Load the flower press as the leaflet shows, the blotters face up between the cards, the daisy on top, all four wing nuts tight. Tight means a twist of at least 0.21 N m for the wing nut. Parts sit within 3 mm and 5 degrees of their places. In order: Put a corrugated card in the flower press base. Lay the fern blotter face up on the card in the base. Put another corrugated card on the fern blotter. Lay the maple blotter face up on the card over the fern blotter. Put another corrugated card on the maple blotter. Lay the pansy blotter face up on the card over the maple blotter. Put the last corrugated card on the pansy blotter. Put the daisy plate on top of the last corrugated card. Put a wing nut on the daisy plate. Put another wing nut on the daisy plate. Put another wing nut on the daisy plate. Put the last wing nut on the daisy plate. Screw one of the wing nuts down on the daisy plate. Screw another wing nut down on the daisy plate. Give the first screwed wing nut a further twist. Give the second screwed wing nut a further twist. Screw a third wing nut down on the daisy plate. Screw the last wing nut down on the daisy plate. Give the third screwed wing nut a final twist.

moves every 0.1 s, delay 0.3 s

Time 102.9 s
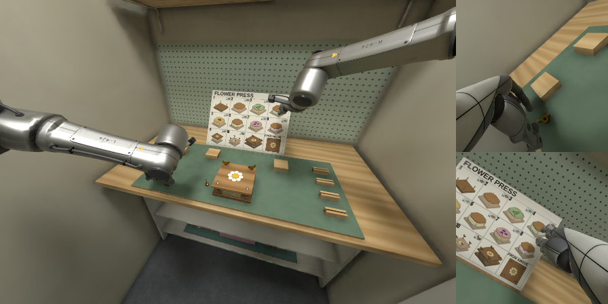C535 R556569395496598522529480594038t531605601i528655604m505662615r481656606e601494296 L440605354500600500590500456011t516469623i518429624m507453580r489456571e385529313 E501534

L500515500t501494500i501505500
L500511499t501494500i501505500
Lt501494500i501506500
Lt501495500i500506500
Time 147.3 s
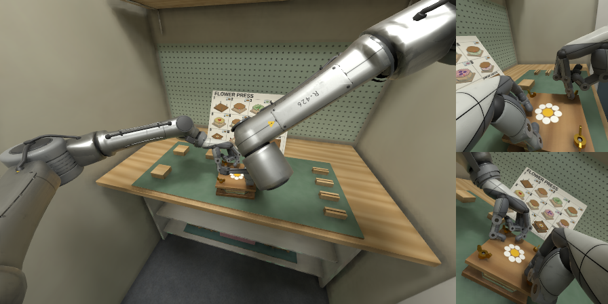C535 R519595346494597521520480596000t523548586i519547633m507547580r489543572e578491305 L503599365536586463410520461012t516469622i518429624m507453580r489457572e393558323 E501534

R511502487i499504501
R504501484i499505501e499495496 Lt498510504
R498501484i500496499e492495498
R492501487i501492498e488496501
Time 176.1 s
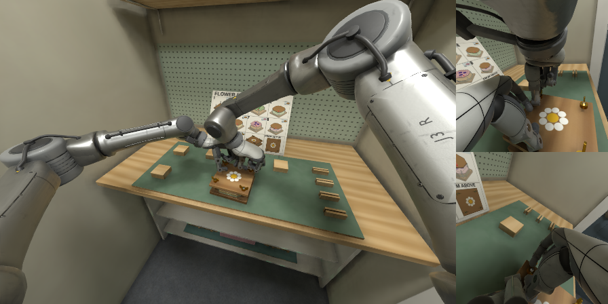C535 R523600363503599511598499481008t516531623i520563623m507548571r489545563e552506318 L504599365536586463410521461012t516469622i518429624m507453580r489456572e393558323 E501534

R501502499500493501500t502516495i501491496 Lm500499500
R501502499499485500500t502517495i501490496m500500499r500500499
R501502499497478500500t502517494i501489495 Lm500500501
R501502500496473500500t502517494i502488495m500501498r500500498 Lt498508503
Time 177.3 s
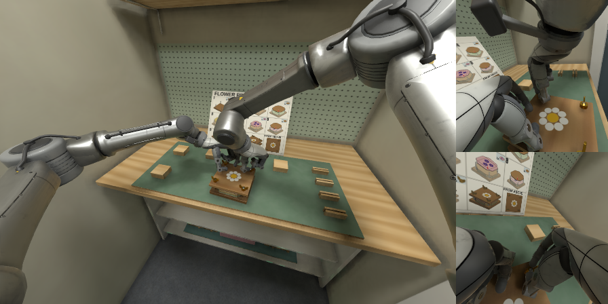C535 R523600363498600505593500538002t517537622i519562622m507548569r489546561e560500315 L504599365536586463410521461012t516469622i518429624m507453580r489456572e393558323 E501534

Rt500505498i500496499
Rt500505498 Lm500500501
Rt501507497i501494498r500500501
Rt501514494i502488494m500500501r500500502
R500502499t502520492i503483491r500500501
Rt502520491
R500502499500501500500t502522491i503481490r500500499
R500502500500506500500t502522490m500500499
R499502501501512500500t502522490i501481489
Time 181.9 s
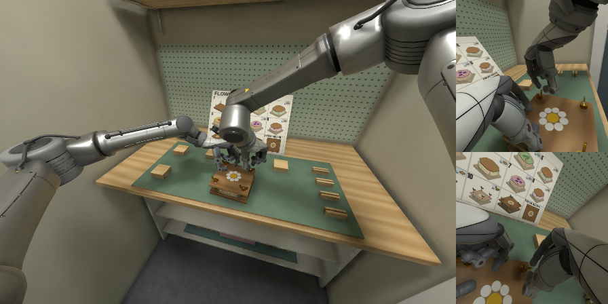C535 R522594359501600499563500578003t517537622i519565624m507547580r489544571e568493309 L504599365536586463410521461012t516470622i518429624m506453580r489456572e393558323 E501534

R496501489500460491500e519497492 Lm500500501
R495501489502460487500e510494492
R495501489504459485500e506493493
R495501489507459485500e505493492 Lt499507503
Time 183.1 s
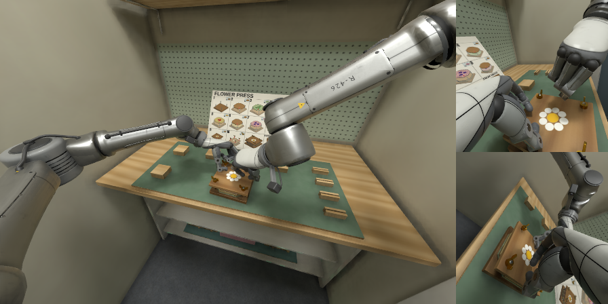C535 R516594346510592537407496536003t517537622i519565624m507547580r489544571e588485295 L503599365535586463410520461012t516469622i518429624m507453580r489456572e393558323 E501534

R499502491499462500500t500499500
R499503493498468499500
R499505495498476499500
R499511498499487500500
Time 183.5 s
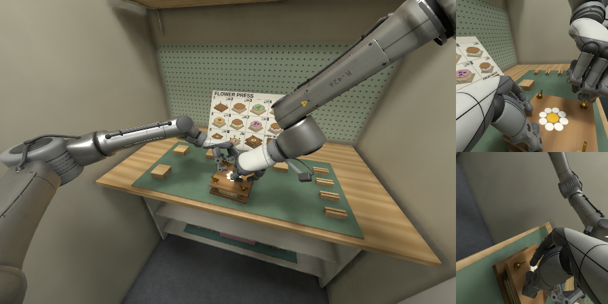C535 R514593341486592537403495477003t517537622i519565624m507547580r489544571e576479293 L504599365536586463410521461012t516470622i518429624m507453580r489456572e393558323 E501534

R499516500500498500500
R500514500500510500500
R499509500499519500500 Lt499507503m500500502
R499505500500527500500
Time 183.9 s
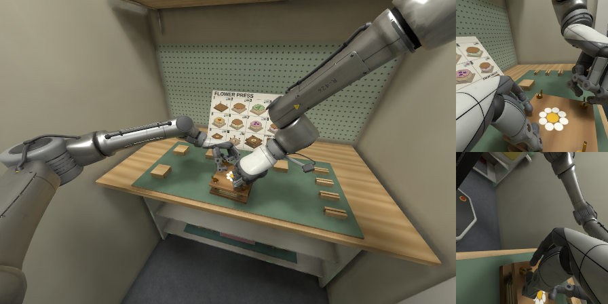C535 R513597339479592532411495455004t517536622i519565624m507547580r489544571e574482298 L503599365536586463410521461013t516470622i518429624m507453580r489456572e393558323 E501534

R499502500500531500500
R500501500500532501500i500499499
R499501500500533501500t500501500e543526507
R500501499500533500500
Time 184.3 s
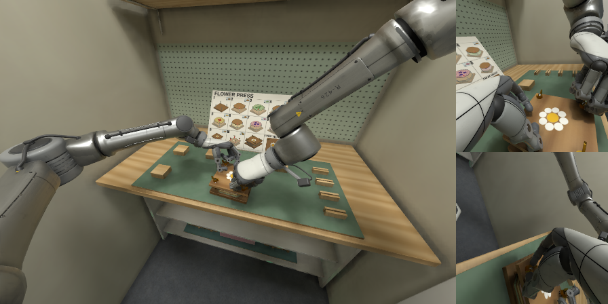C535 R513599340492593537401495491005t517536622i519565624m507547580r489544571e580483297 L504599365536586463410521461012t516470622i518429624m507453580r489456572e393558323 E501534

R500501500501533500500e522530516
R500501500501533500500t501502500 Lm500501502
R499501500501533501500
R499501501499533502500
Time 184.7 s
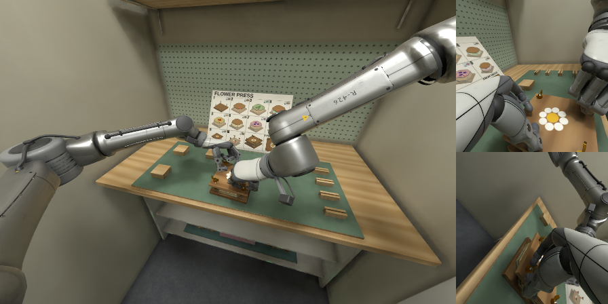C535 R514599339511593535408496540004t517536623i519566624m507547580r489544571e594495301 L503599365536586463410521461012t516469622i518429624m507453580r489456572e393558323 E501534

R499501501497533503500t500501499e471500512 Lt499506503
R499501502495533506500t500501499i500498500
R499501502493533509500
R501501501493533511500 Lm500500501
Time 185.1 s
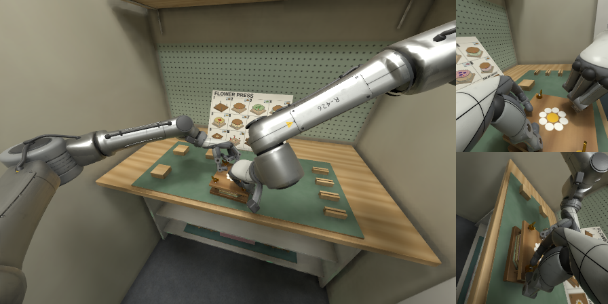C535 R514599339524594524439495579004t517537623i519566624m507547580r489544571e586498308 L504599365536586463410521461012t516470622i518429624m507454580r489456572e393558323 E501534

R501501501495533512500
R501501501496532513500e495505505
R501501500498533513500t501503499
R501501500500533509500
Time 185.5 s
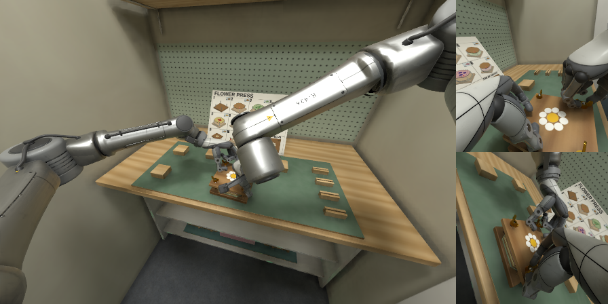C535 R514599339515599505486498599004t517536622i519565624m507547580r489544571e582501311 L504599365536586463410521461012t516469622i518429624m507453580r489456572e393558323 E501534

R500502500500533505500
R499502500500532502500
R499501500500532500500e471501506
R499501500500533499500i499499499
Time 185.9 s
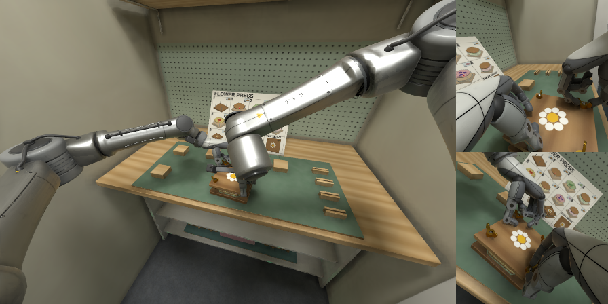C535 R514600339500600500536500593004t517536622i519565624m507547580r489544571e577503314 L504599365536586463410521461012t516469622i518429624m507453580r489456572e393558323 E501534

R500501500500533499500 Lm499499501
R500502500501533501500t501503499
R500502500502533502500
R500501500503532502500 Lm500500501
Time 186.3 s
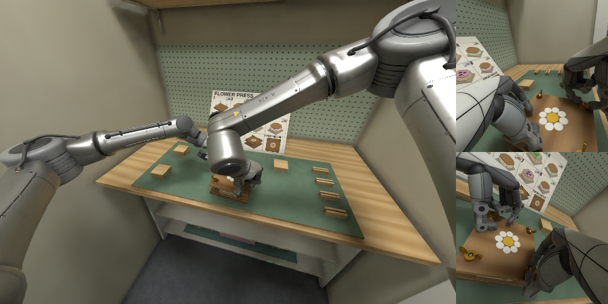C535 R514599338500600500576500565004t517536622i518565624m507547580r489544571e566505317 L504599365536586463410521461012t516469622i518429624m507453580r489456572e393558323 E501534

R500501500504530501500e487504503
R500502500504522501500t501504499 Lt499507503
R500501500503512501500i500498500
R500501501501505500500
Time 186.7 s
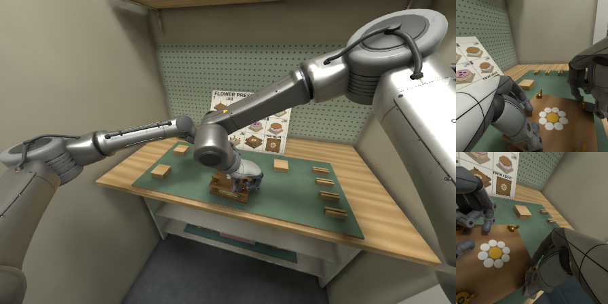C535 R514600338499600506597500523004t517536622i518565623m507547580r489544571e561508319 L503599365536586463410521461012t516469622i518429624m506453580r489456572e393558323 E501534

hold
Lt499507503
hold
Lt499508503
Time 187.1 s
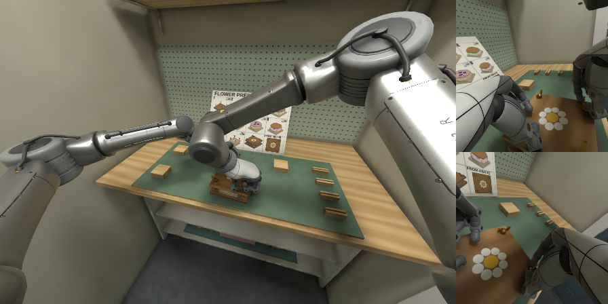C535 R513600338499600508599500511003t517537622i518565624m507547580r489544571e559508320 L504599365536586463410521461012t516469622i518429624m506453580r489456572e393558323 E501534

R501501501499493501500 Lm501501501
R501500501497485500500
R501498501495474499500
R501496501495463498500 Lm500500501
R501493501496456498500t500502499
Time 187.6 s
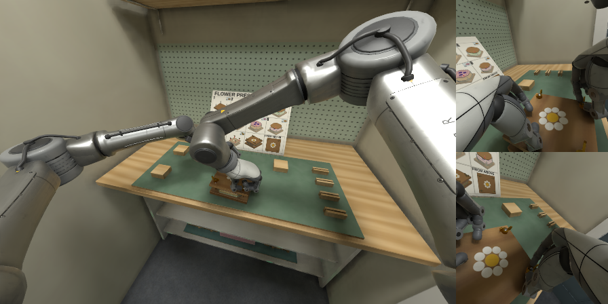C535 R514600338498600506598500522003t517537622i518565624m507547580r489544571e560508319 L504599365536586463410521461012t516469622i518429624m507453580r489456572e393558323 E501534

R501491500498453499500i500501500e529484487
R501493500500454500500t500498501
R501496500500456500500 Lm499500501
R500499500500458496500t500497501
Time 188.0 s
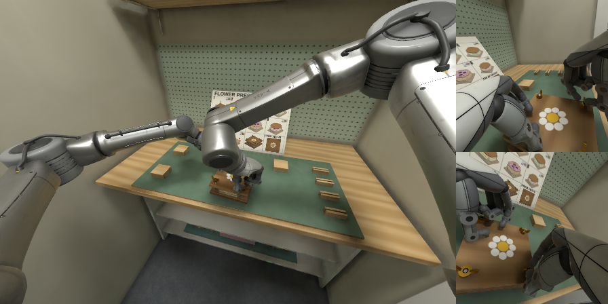C535 R514597339500600499566501575000t518539621i519564624m507547580r489544571e570503315 L504599365536586463410521461012t516469622i518429624m507453580r489456572e393558323 E501534

R499500500500459492500
R499501499501459488500e517496491
R499501499503459486500
R499501499506459485500
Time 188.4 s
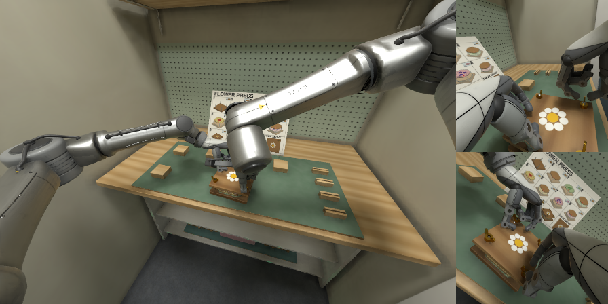C535 R514595339507600500507499600003t517537622i519565624m507547580r489544571e583501311 L504599365536586463410521461012t516469622i518429624m506453580r489456572e393558323 E501534

R499501498509459486500e511494492
R500502498508459491500
R501502498505460495500 Lm500500502
R502502499502459498500e535502483
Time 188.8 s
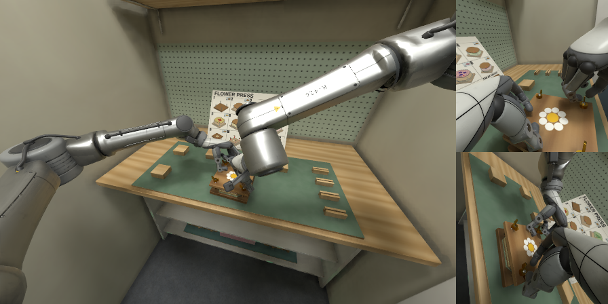C535 R514595339525595519447497585003t517537622i519565624m507547580r489544571e587499307 L504599365536586463410521461012t516469622i518429624m506453580r489456572e393558323 E501534

R502502499500461500500
R501501500500473502500e515494486
R501501501500485502500
R500501500499491501500
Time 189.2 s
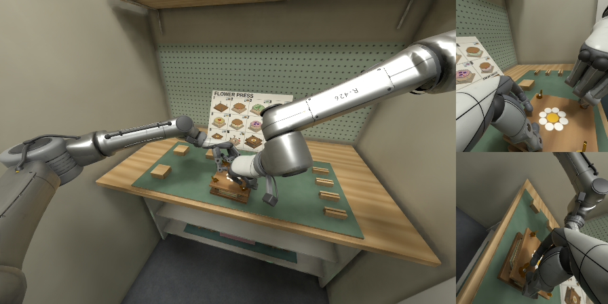C535 R514595339513592536408498539004t517536622i519565624m507547580r489544571e600499301 L503599365536586463410521461012t516469622i518429624m507453580r489456572e393558323 E501534

R496504497497490501500e479480495
R496506497498490501500e438450486
R501500503501493501500e425445479
R504498506502493500500e447467484
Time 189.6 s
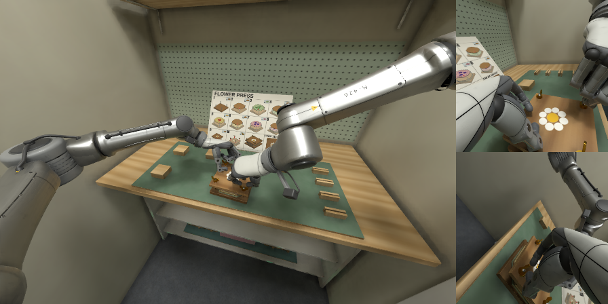C535 R513596339504593536402497520003t517537622i519565624m507547580r489544571e597493298 L503599365536586463410521461012t516470622i518429624m507453580r489456572e393558323 E501534

R504501502500492500500e470485493
R502502500499490499500e478492497
R500501500500479499500e481496501
R500501500500468500500e489503507
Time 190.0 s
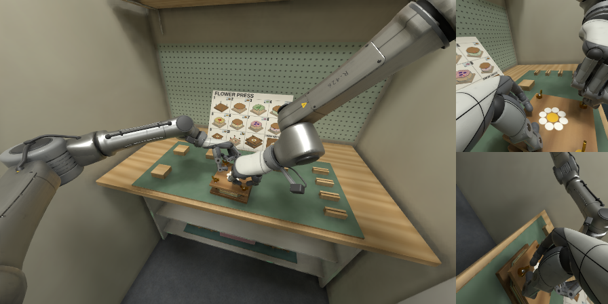C535 R513595340499593538400496507004t517536622i519565624m507547580r489544571e574478292 L504599365536586463410521461012t516469622i518429624m507453580r489456572e393558323 E501534

R502503500499469499500e500508510
R502505500500477499500e506511511
R500509500500489499500e506510510 Lm500500501
R499512500500499500500e504508508
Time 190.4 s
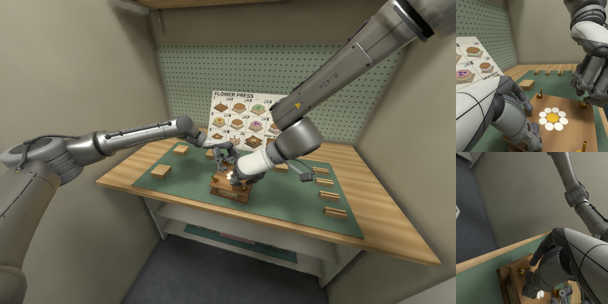C535 R513595339485593534405496468004t517536622i519565624m507547580r489544571e571479294 L504599365536586463410521461012t516469622i518429624m507453580r489456572e393558323 E501534

R500510500500510500500e505504503
R500506500500520500500
R499504499500527500500e520503497
R499502500500531500500e528508499
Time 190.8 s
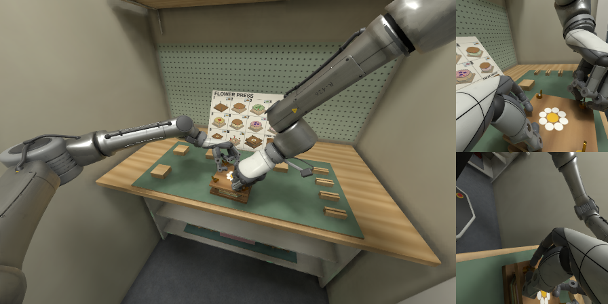C535 R513599339484593534406496465004t517536622i519565624m507547580r489544571e574482298 L504599365536586463410521461012t516469622i518429624m507453580r489456572e393558323 E501534

R499501500500533500500 Lt498508502
R499501500501533500500e541528510
R500501499501533500500t500502499
R501501499500533500500t501503499e518529517
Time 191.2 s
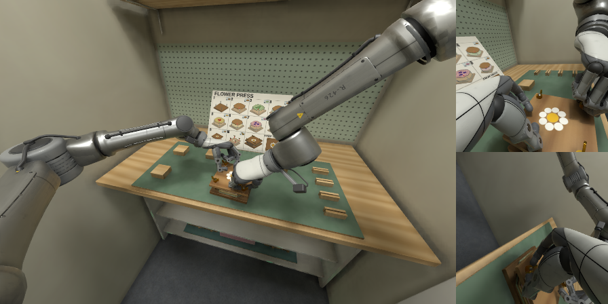C535 R513600340500593537400497509005t517535623i519565624m507547580r489544571e583485297 L503599365536586463410521461012t516469622i518429624m507453580r489456572e393558323 E501534

R499501500500533501500t501503499 Lm500499502
R498501501501533501500i500498500
R499501501498533502500e474502513
R500501501495533505500
